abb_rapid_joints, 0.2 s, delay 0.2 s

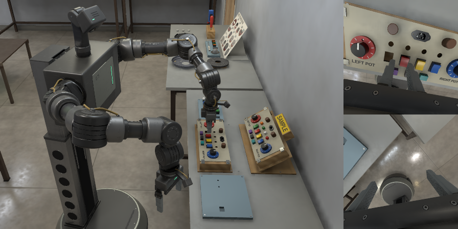R joints 115 46 -125 96 -72 15 -25, 535 -404 179, 0 0 -100, -32 -95 0, 110. L joints 97 16 -115 78 -68 11 -15, 595 176 92, 0 0 -100, 22 -98 0, 26. Torso joints 738. Camera 738 -1207 1069, -20 82 -54, 97 24 0
T_ROB_R: MoveAbsJ [114.7,46.3,-125.0,95.5,-71.8,14.9,-24.5], vmax, fine, tool0;
T_ROB_R: g_MoveTo 110.0;
T_ROB_L: MoveAbsJ [96.9,16.2,-115.3,78.1,-68.3,11.0,-14.6], vmax, fine, tool0;
T_ROB_L: g_MoveTo 26.3;
Set_torso [737.9];

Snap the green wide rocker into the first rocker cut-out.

T_ROB_R: MoveAbsJ [114.7,46.3,-125.0,95.6,-71.8,14.9,-24.5], vmax, fine, tool0;
T_ROB_L: MoveAbsJ [98.1,26.4,-117.5,79.7,-67.7,11.2,-23.4], vmax, fine, tool0;
